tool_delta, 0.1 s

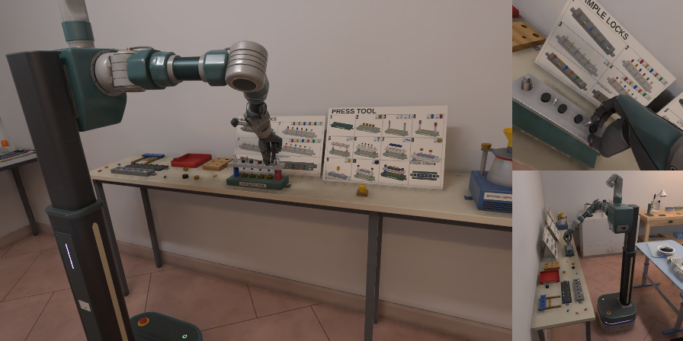R 21 352 1185, 0 100 2, 43 -2 90, 21, tips 15 29 124, 24 66 125, 6 64 125, -10 42 57, -22 41 52. Base. Camera 457, -2 31 95, 100 8 0

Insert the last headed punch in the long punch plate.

R500500500500500500534t500477499i500515500m500516500r500498506l501498505
